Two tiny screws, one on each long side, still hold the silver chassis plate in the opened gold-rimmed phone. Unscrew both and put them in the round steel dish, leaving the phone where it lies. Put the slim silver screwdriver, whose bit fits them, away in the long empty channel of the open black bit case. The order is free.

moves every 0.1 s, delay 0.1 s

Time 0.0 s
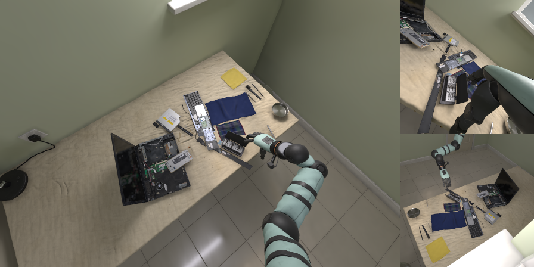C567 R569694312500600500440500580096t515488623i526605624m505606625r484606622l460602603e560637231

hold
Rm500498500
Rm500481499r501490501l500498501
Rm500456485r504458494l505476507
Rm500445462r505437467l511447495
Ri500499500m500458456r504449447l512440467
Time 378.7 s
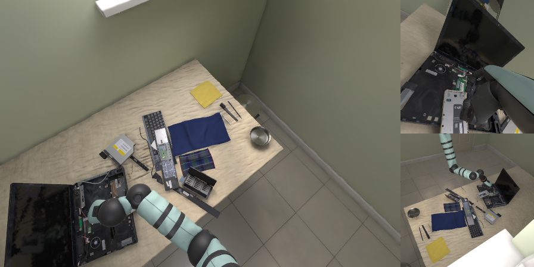C568 R407680234500600500400500492007t516531608i522562609m505544574r489540566l473537559e500643214

Rt499471516i503533515m500523542
Rt500465510i503534508m500555544
Rt501471502i502525500m500553528
Rm500535509
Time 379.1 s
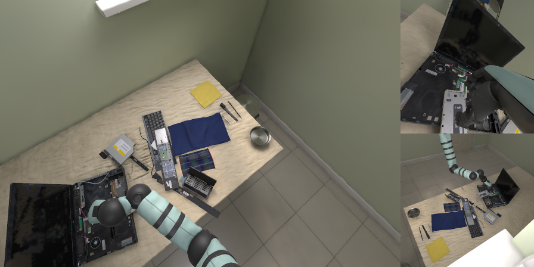C568 R407680234500600500400500492060t515504625i525594626m505565617r489540566l473537559e500643214

Rt500493499m500517500
hold
hold
Rm500502500 B499500500
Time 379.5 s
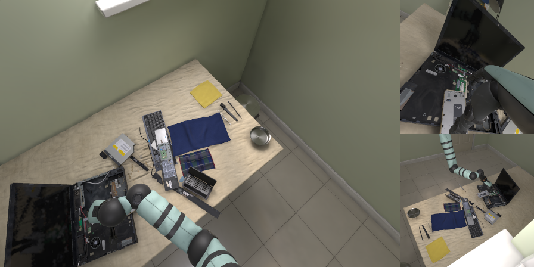C568 R407680234500600500400500492096t515488623i526606624m505604625r489540566l473537559e500643214

B494500500
B485500500
B474501500
B463501500
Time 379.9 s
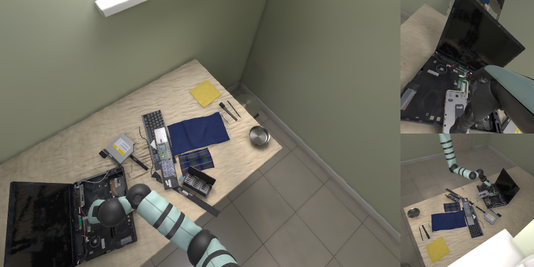C568 R407680233500600500400500492096t515488623i526606624m505606625r489540566l473537559e501643213

B454502500
B447502500
B441502500
B437501500
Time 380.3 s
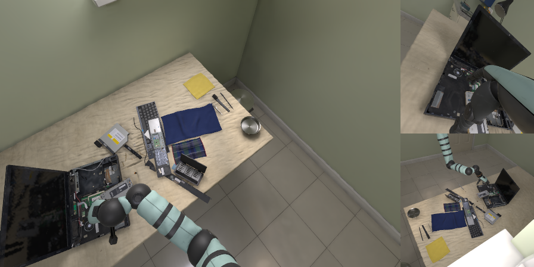C568 R410679233500600500400500492096t515488623i526606624m505606625r489540566l473537559e503641214

B435502500
B435502500
B437502500
R500500500 B440502500
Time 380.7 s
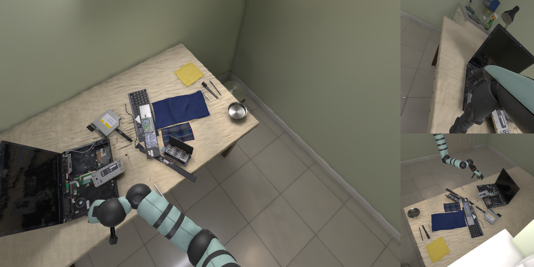C568 R410681231500600500400500492096t515488623i526606624m505606625r489540566l473537559e504644211

B445502500
B451501500
B460501500
B469501500
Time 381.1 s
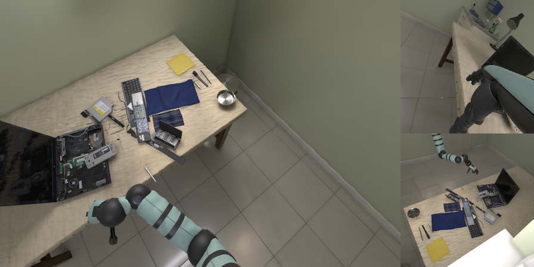C568 R412679234500600500400500491096t515488623i526606624m505606625r489540566l473537559e506642216

B480501500
B491500500
hold
hold
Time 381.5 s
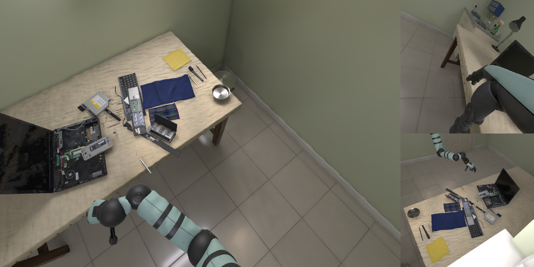C568 R410679233500600500400500491096t515488623i526606624m505606625r489540566l473537559e504642214

hold
hold
R503499503495505501500i500499500m500499500
R505498507490512502500t500504501i500496501m500496500
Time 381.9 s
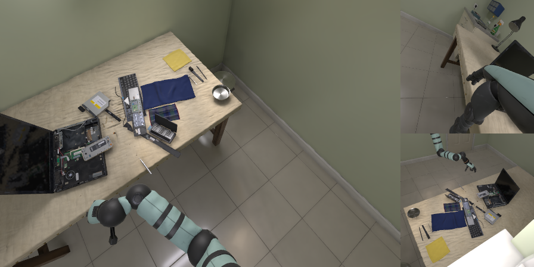C568 R410679233500600500400500491096t515488623i526606624m505606625r489540566l473537559e504642214

R509497510486518503500t500507501i499493501m500492500
R510497511482521503500t500510501i499491501m500490500
R512498512480523503500t500510500i499490500m500489500
R511498513480524504500t500511500i499490500m500489500
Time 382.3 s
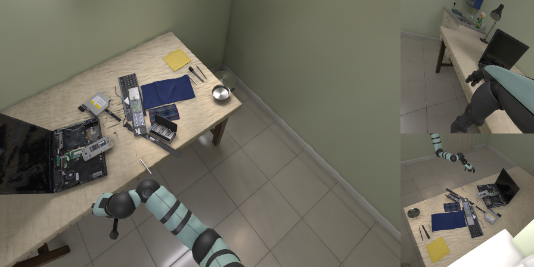C568 R413678236494598480401497517089t515495624i525598626m505599625r489540566l473537559e508643215

R512500512481524504500t500511500i499490500m500489500
R512502512482524504500t500511500i499490500m500489500
R512504511482524504500t500511500i499489500m500489500
R513505510482525504500t500511500i499489500m500489500
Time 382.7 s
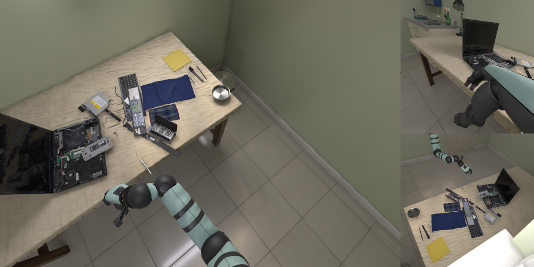C568 R418677241476587457414502552062t515508624i524585626m505585625r489540566l473537559e515645212

R513505511483526504500t500510500i499489500m500489500
R513506511484526504500t500510500i499489500m500489500
R513506510485526504500t500509500i499494500m500495500
R514506509486526505500t500503500i500495500m500495500
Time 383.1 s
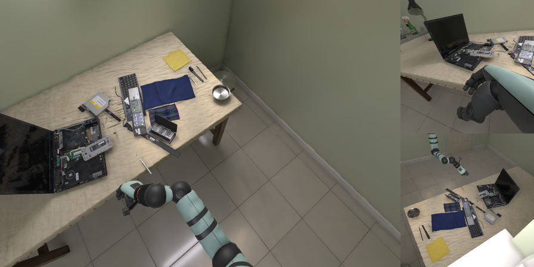C568 R422679245453572450440515578035t515521624i523571626m505571625r489540566l473537559e524648204

R514506509486527505500t500503500
R513506509487527505500i500497499m500498499
R512506509488528506500t500507499i500496499m500496499r500500498l500500498
R514507508489529507500t500501500i500501500m500501500r500501500l500501500
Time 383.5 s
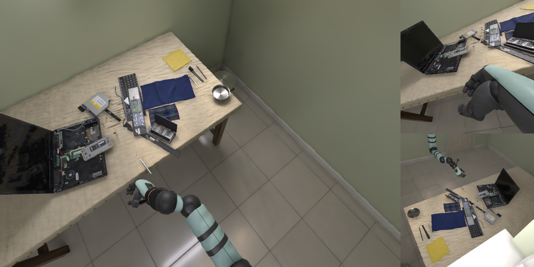C568 R427681250429558459473531591026t515526624i522566625m505566625r489540566l473537559e532648193

R514506508491528507500i500502500m500501500r500500501
R513506508492529507500r500500501l500500501
R512506508494529508500
R513507508496529509500
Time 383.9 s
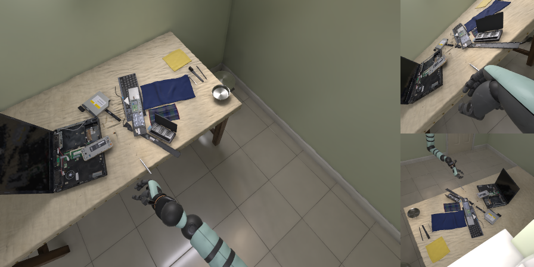C568 R433683255411544486509545589024t515527624i522567625m505567625r489540566l473538559e542647186

R512507509498529510500
R511507508500529510500
R511509508502528511500
R510511508503528512500
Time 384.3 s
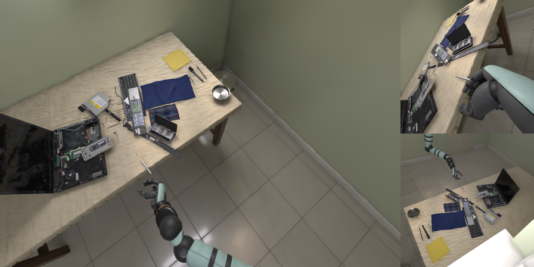C568 R438686260408531525538552576025t515527624i522567625m505567625r489540566l473538559e546647190

R510515509506527513500
R509517509509525513500
R507518509508521511500
R503519508507517509500
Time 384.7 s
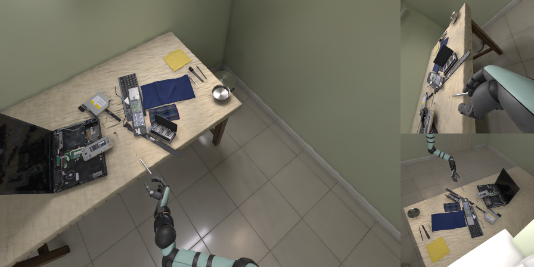C568 R444691266421510561555556562025t515527624i522567625m505567625r489540566l473538559e534648194

R499520508504511506500
R496519507
R497517506500501500500
R497513504
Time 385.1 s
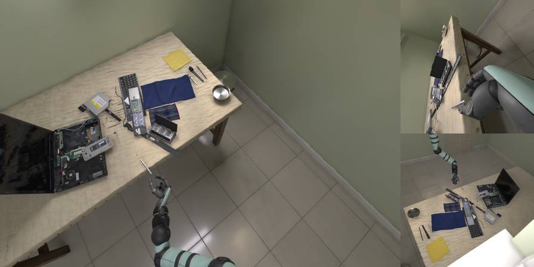C568 R445699270432498574559558556025t515527624i522567625m505567625r489540566l473538559e518647195

R497508502
hold
hold
R500500500
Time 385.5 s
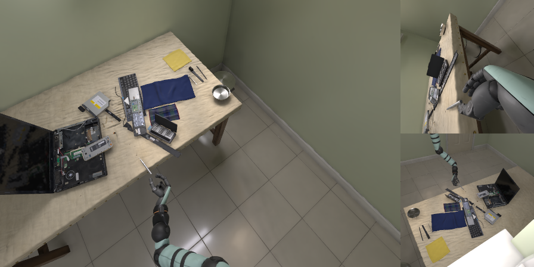C568 R444703271433498574560557556025t515527624i522567625m505567625r489540566l473538559e513647195

hold
hold
hold
R499500501
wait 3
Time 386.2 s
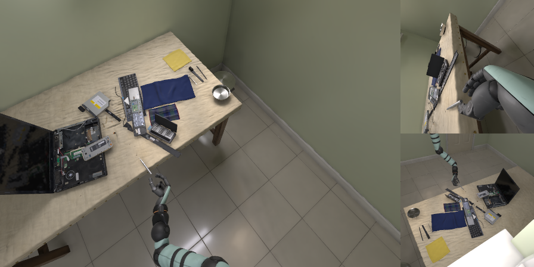C568 R444703272433498574560557556025t515527624i522567625m505567625r489540566l473538559e513647195

R498500503
R494500506
R491500510
R489500512
R489500513
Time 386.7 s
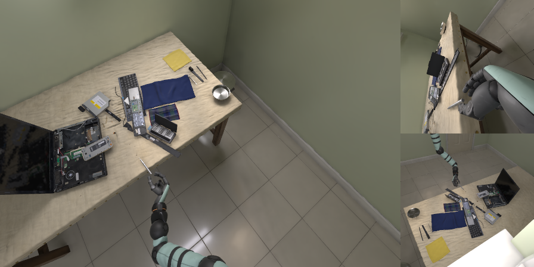C568 R442703274432498574560557556025t515527624i522567625m505567625r489540566l473538559e510646196

R489500512
R492500510
R494500507
R497500504
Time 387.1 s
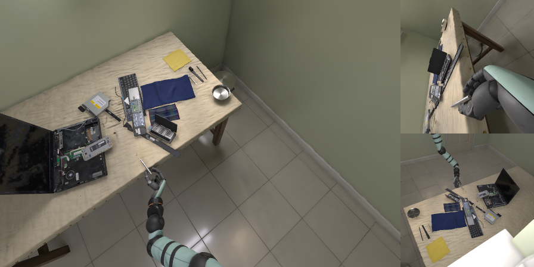C568 R437703279433498574560557556025t515527624i522567625m505567625r489540566l473538559e504644199

hold
hold
hold
Rt500504500i500498501m500498501
Rt500506500i500497501m500496501
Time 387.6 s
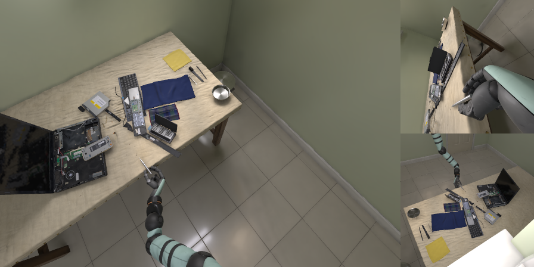C568 R436703280433498574560557556025t515527624i522567625m505567625r489540566l473538559e503644199

Ri500496500m500496500
Rt500505500i499493500m500494500
Rt500504500i499494500m500494500
Rt500504500i499494500m500495500
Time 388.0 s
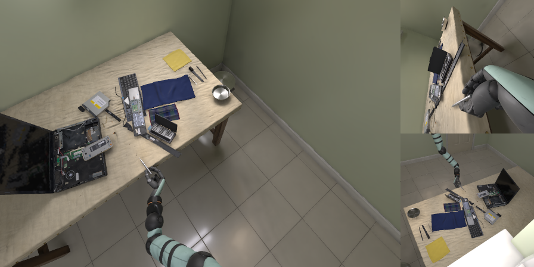C568 R436703280433498574560557556014t515533624i522562626m505562625r489540566l473538559e503644199

Rt500505500i499493500m500494500
Rt499500500i499493500m500494500
Rm500494500
Rt500506498i500496498m500498498
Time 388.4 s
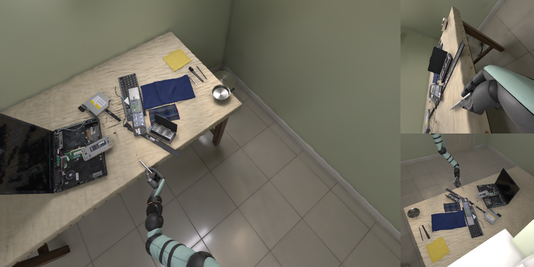C568 R436703280433498574560557556004t515536625i521555627m505555626r489540566l473538559e503644199

Rt502515495i500495497m500497497r500500498l500500498
Rt503523492i499492496m500495496r500500497
Rt502516495i499493498m500495498r500500497l500500497
Rt502514495i499492497r500500497
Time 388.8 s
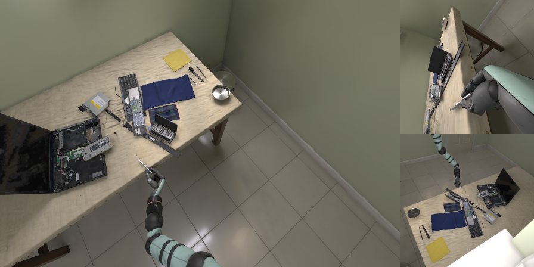C568 R436703280433498574560557556001t515538624i521554626m505553624r489540564l473538558e503644199

Ri499490496m500494497r500500497l500500498
Ri499491496m500495497r500500497l500500498
Rr500500497l500500498
R500499500r500501497l500500498
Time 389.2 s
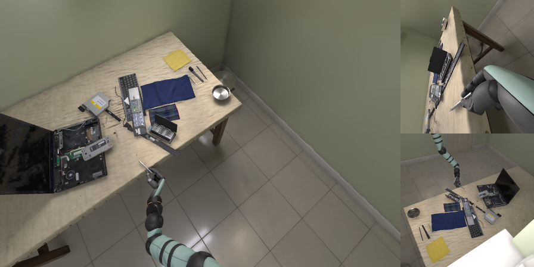C568 R436703280433498574560557556000t515538624i521554626m505553625r489540561l473538555e503644199

R500497500
R500494500r500501498l500501498
R500491500
R500489501
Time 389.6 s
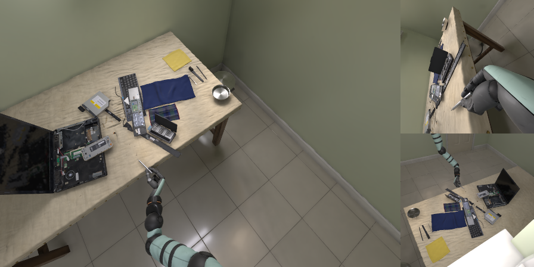C568 R436701280433498574560557556000t515538624i521554626m505553624r488541558l473538553e504644199

R499488502r500501499l500501499
R495485506
R490482512
R486478519
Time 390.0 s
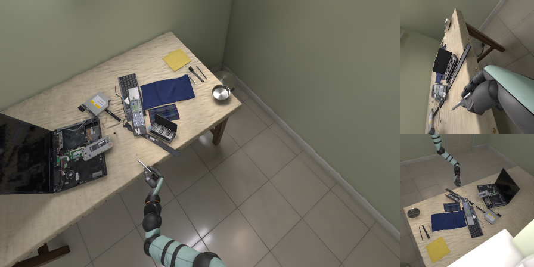C568 R435696282433499574560557556000t515538624i521554626m505553624r488542556l472539552e507645199

R482473524
R480471527
R479471528
R482474525
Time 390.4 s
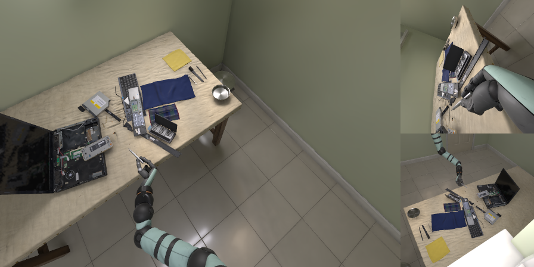C568 R428685291433498574560557556000t515538624i521554626m505553624r488542556l472539552e503644202

R486479519
R492487512
R496494505
hold
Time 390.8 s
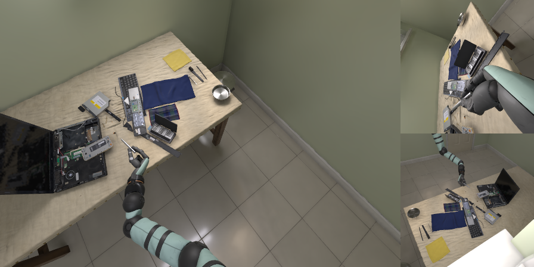C568 R422676300433498574560557556000t515538624i521554626m505553624r488542556l472539552e498642206

hold
hold
R500499500
R500496500m500496499r500501500l500501499e499495500
R500490500e499489500
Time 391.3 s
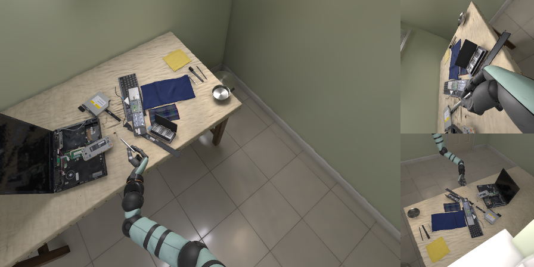C568 R421675300433498574560557556000t515538624i521554626m505553624r488542556l472539552e498642206

R500484500e499483500
R500480500e500480500
R500476500e501479500
R500474500e501480499
